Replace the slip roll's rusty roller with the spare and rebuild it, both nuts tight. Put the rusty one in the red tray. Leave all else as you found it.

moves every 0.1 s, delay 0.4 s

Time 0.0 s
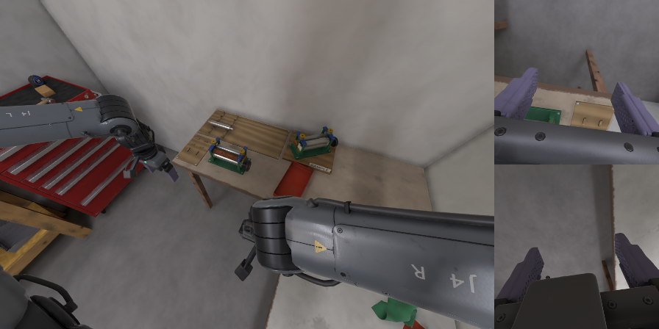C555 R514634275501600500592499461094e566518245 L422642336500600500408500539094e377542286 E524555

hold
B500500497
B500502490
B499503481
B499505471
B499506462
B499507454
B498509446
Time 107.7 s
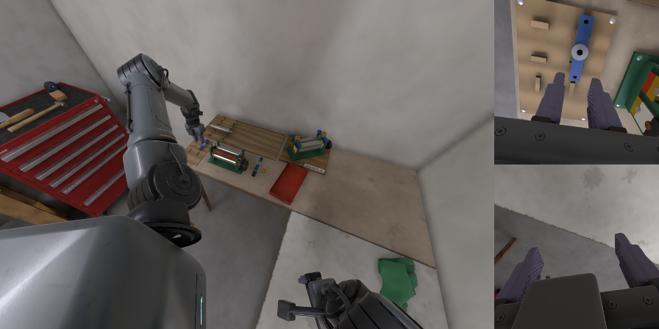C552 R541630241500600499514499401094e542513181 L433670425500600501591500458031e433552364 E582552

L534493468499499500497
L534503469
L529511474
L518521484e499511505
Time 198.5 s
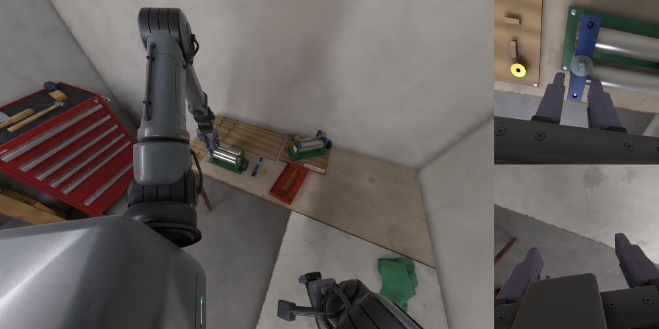C552 R541630241500600499514499401094e542513181 L454663403500600500591500458031e459528360 E582552

L529478488
L540488483
L547498479
L550501478
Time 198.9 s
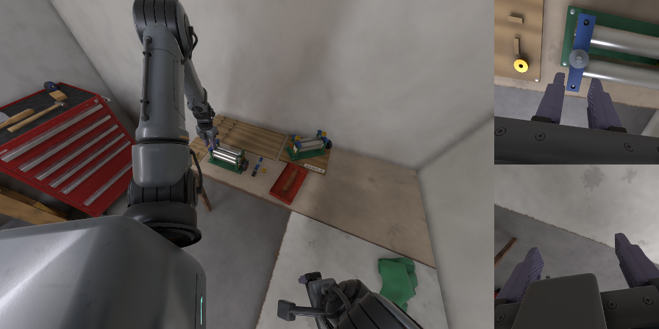C552 R541630241500600499514499401094e542513181 L455657402500600500591500458031e459525358 E582552

L551501478
L550501479e517499499
L550502479e518501500
L550504479e517505502
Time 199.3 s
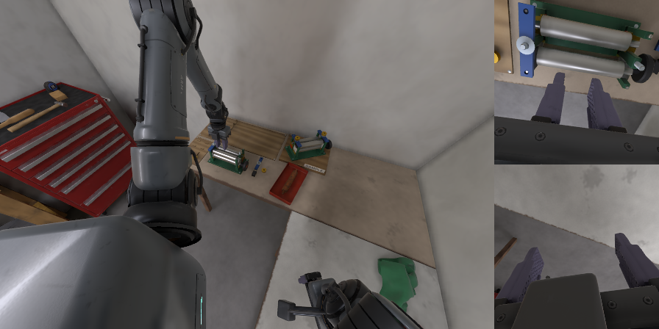C552 R541630241500600499514499401094e542513181 L473653394500600500591500458031e464518353 E582552

L547510479e518511505
L540524482e520522512
L530537487e519532518
L517545493e515538520
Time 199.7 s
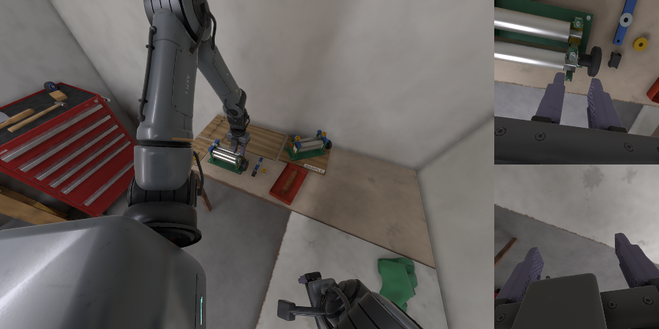C552 R541630241500600499514499401094e542513181 L496654385500600500591500458031e471517353 E582552

L507543498e510537518
L502533499e504529513
L500520500e502518507
L499509501
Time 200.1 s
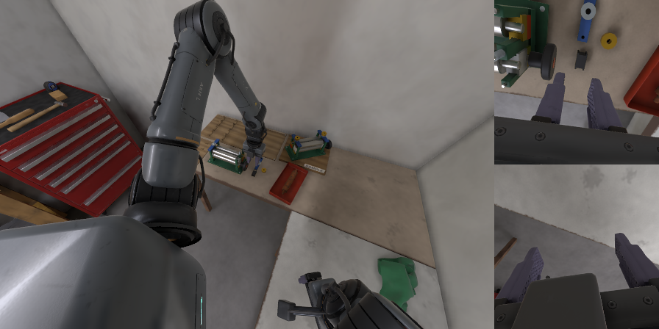C552 R541630241500600499514499401094e542513181 L511666378500600500591500458031e479526358 E582552

hold
hold
hold
L501507499500500500497
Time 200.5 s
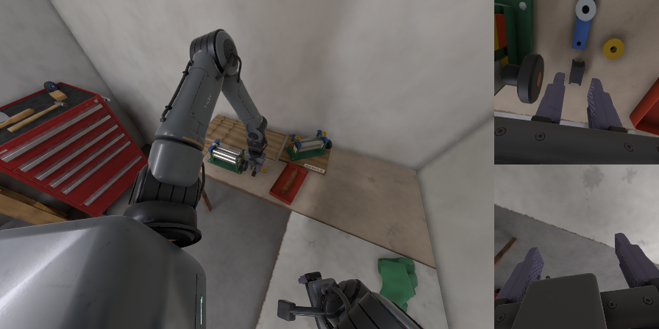C552 R541630241500600499514499401094e542513181 L512678378500600500591500458031e483539363 E582552

L501515499500500500497
L500517500
L499513501
L499507500
hold
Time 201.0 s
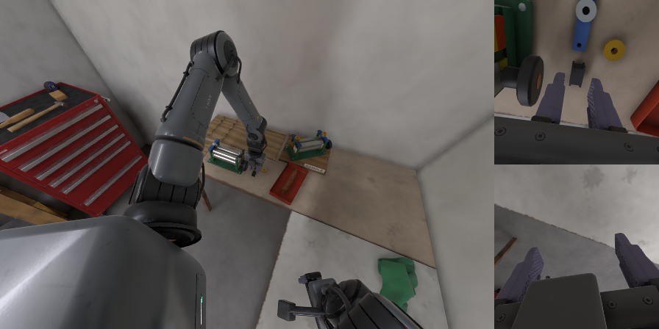C552 R541630241500600499514499401094e542513181 L512679378500600500591500458031e483541364 E582552

hold
L500500500500500500472
hold
hold
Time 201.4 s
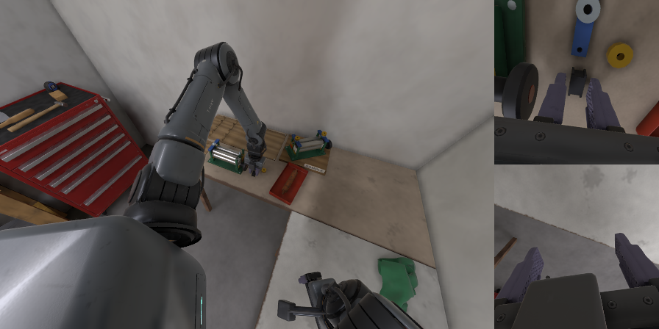C552 R541630241500600499514499401094e542513181 L512685378500600500591500458028e483546366 E582552

hold
hold
hold
L500491500
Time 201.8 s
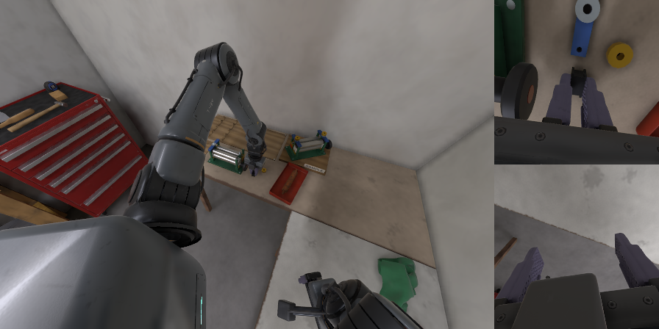C552 R541630241500600499514499401094e542513181 L512685378500600500591500458017e483546366 E582552

L500480500
L501466501500500498500e494469490
L501456501500500496500e490460485
L500450501501500495500e486456481
L497450502501500495500
L488453506501500494500
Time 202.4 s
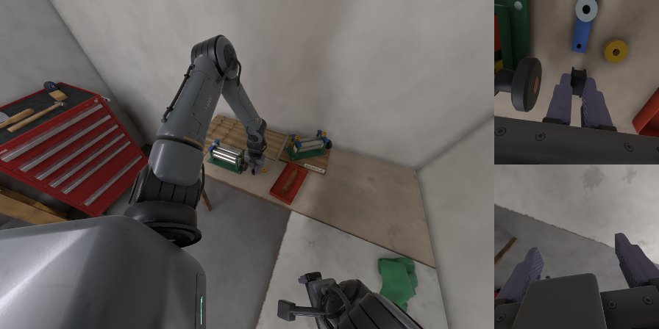C552 R541630241500600499514499401094e542513181 L512679378500600500591500458017e482542365 E582552

L477459510501500492500
L466473514502500491500
L460487517502500491500
L462500516501500493500e476499498
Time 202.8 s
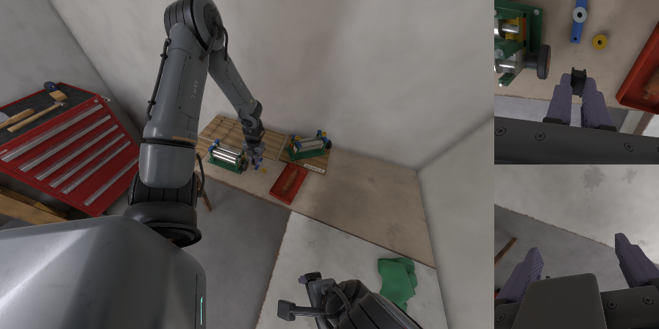C552 R541630241500600499514499401094e542513181 L511658379508600502591493458017e476524357 E582552

L468509514501500494500e485507504
L482517508e492513510
L493521503
L499520501
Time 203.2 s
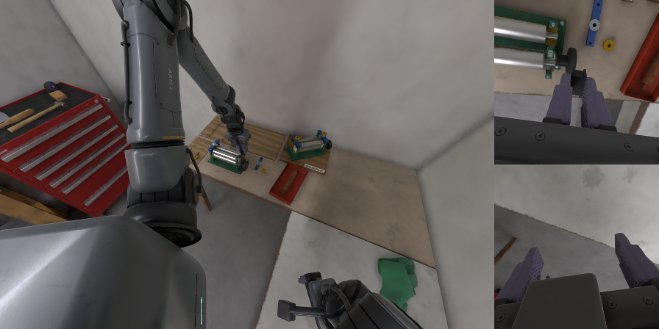C552 R541630241500600499514499401094e542513181 L496648385521598504589482458017e460513350 E582552

L500517500
L500510500
hold
hold
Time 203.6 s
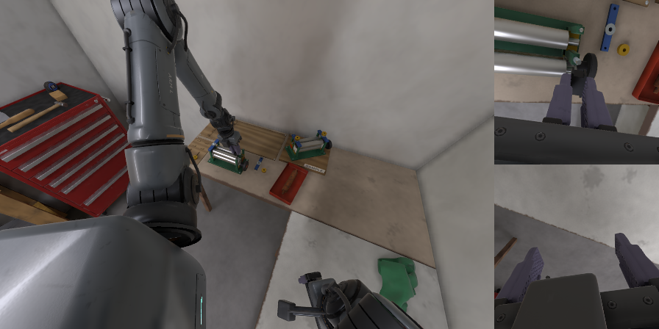C552 R541630241500600499514499401094e542513181 L490655388525597505588479458017e456518353 E582552

hold
L500501500
L500503500
L501503500
L502502499
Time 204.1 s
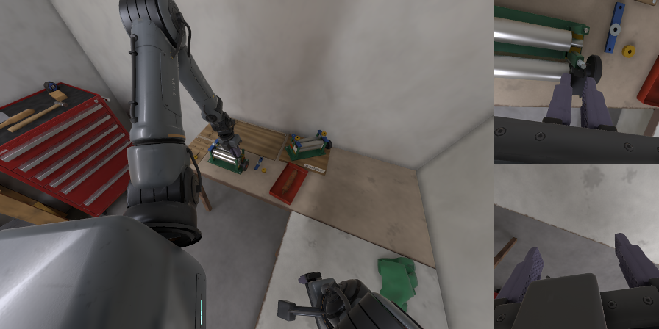C552 R541630241500600499514499401094e542513181 L490658388525597505588479458017e456522356 E582552

L502501498501500502500
L502501497502499507500
L502501498501499510500
L502502499498500511500
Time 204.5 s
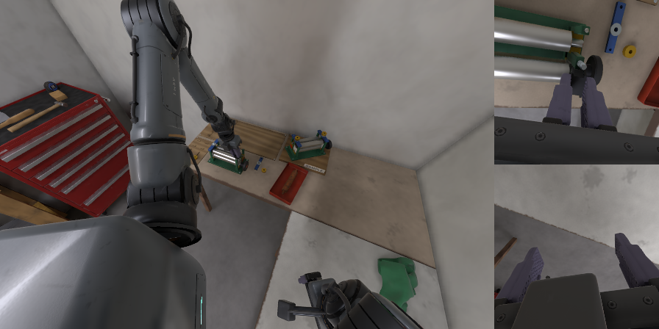C552 R541630241500600499514499401094e542513181 L490659388525597505588479458017e456522356 E582552

L502502499495500511500
L502503500494500510500
L501504500495500507500
L501505500498500503500
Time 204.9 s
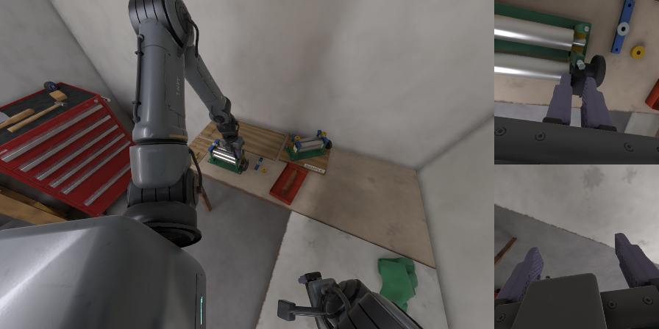C552 R541630241500600499514499401094e542513181 L490660387514599507590491458017e460522356 E582552

L500505501
L500505501
L500505501
L500505500
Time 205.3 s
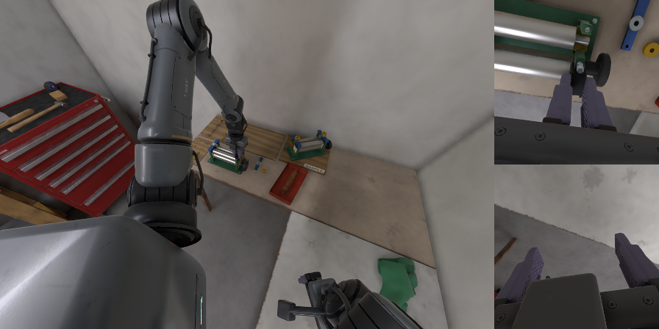C552 R541630241500600499514499401094e542513181 L491661388500600500591500458017e467524358 E582552

L500504500
L500503500
L500502500
hold
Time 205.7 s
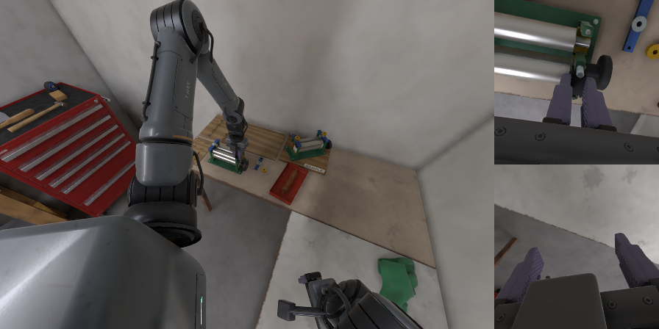C552 R541630241500600499514499401094e542513181 L491664388500600500591500458017e467526359 E582552

hold
hold
L500500500500500500512
hold
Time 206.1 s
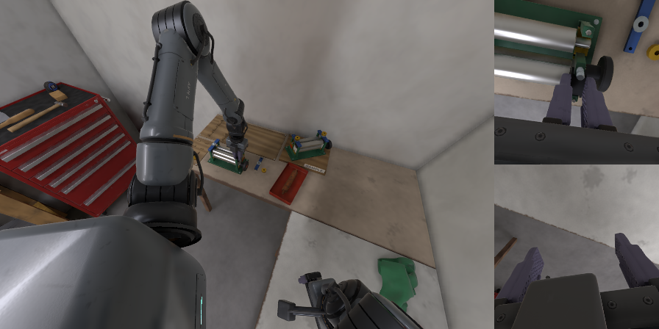C552 R541630241500600499514499401094e542513181 L491665388500600500591500458017e467527360 E582552

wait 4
L500496500
L500488500
L503479501
L508472501
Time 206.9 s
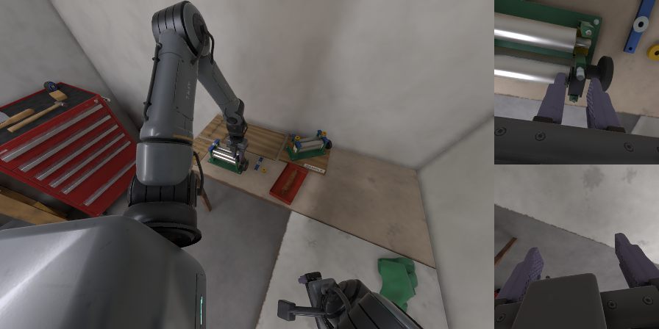C552 R541630241500600499514499401094e542513181 L491665388500600500591500458029e467527360 E582552

L520475502500500500503e507485489
L535487503e515498497
L544502503499500500504e520512506
L544515503
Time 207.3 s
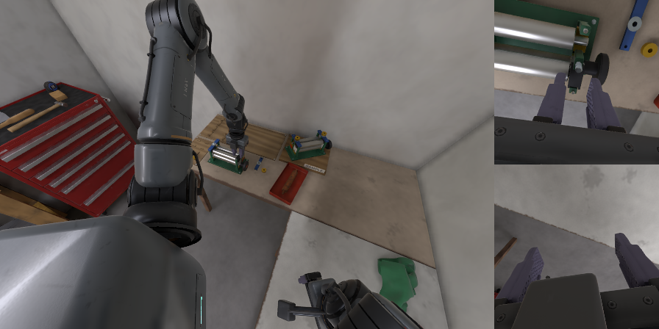C552 R541630241500600499514499401094e542513181 L492658388500600500591500458029e467524357 E582552

L536528503500500500505
L524539502
L512545501
L505545500
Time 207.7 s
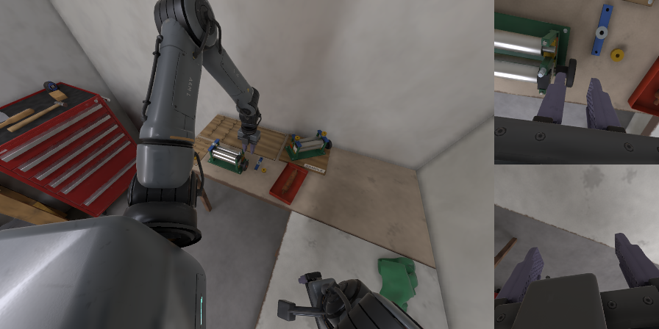C552 R541630241500600499514499401094e542513181 L507655389500600500591500458031e472522356 E582552

L501537500e508530510
L500526500e507519505
L500515501e503512503
L500506500
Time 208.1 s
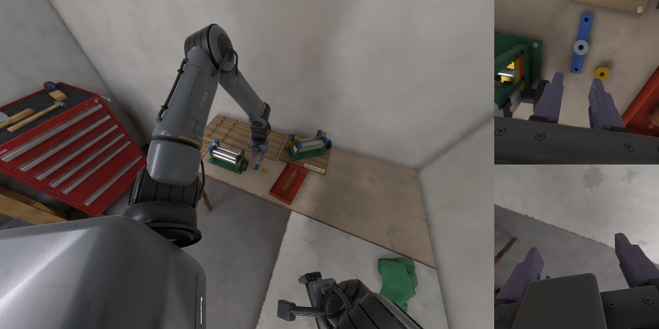C552 R541630241500600499514499401094e542513181 L517672390500600499591500458034e480537363 E582552

hold
hold
hold
L500508500500500500497
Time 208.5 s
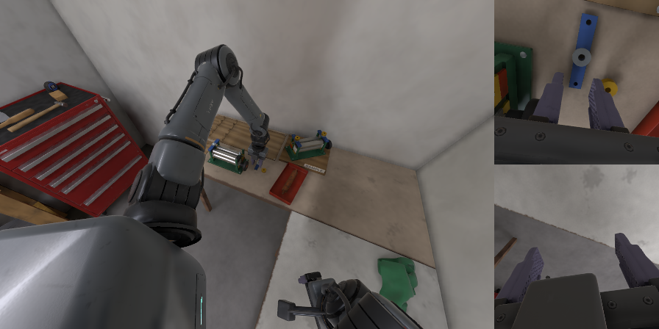C552 R541630241500600499514499401094e542513181 L516682390500600500591500458034e483548366 E582552

L501515501
L500517500
L500513500
L500507500
hold
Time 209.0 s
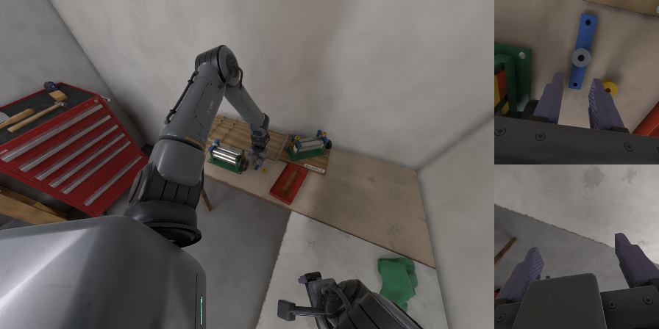C552 R541630241500600499514499401094e542513181 L517683390500600500591500458034e483549366 E582552

L500500501
L500500500500500500469
hold
L500500500
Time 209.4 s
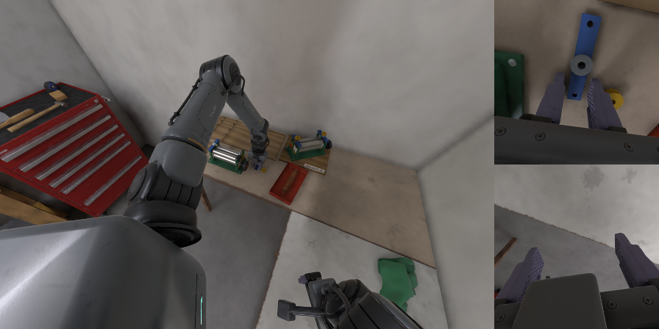C552 R541630241500600499514499401094e542513181 L517689390500600500591500458031e484554367 E582552

hold
hold
hold
hold
hold
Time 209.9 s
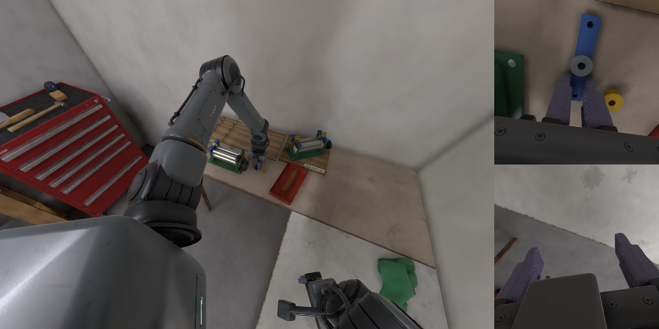C552 R541630241500600499514499401094e542513181 L517689390500600500591500458017e484554367 E582552

L500491500
L500480500
L501467501
L500457500
L499451500e492459487
L496450500e492458484
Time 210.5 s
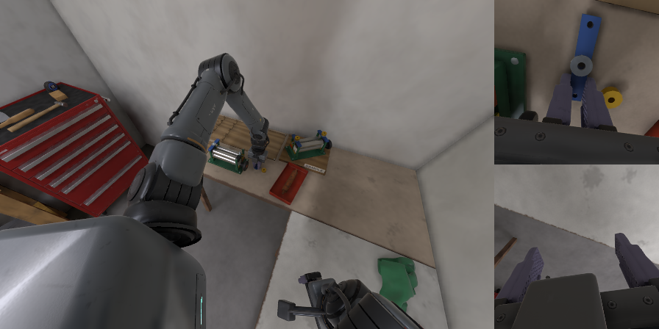C553 R541630241500600499514499401094e542513181 L517686390500600500591500458017e484553367 E582552

L487453498e486459482
L475460496e480463482
L462474495e477471485
L454488494e477480489
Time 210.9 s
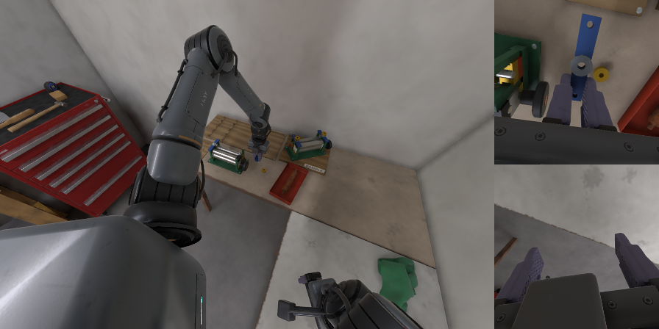C552 R541630241500600499514499401094e542513181 L517667390500600500591500458017e480538363 E582552

L455500493e481489493
L463507494e487496498
L478512497e494504503
L491514499e499509506
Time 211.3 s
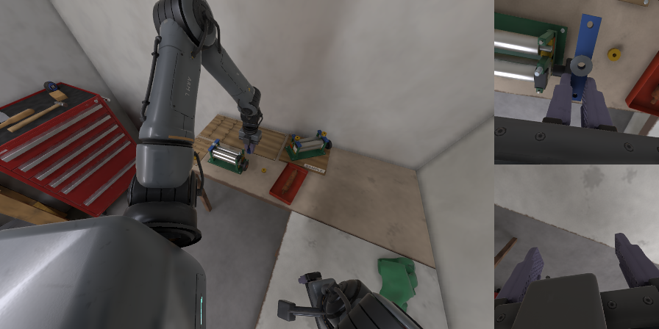C552 R541630241500600499514499401094e542513181 L504652388500600500591500458017e472522356 E582552

L498510500
hold
hold
hold
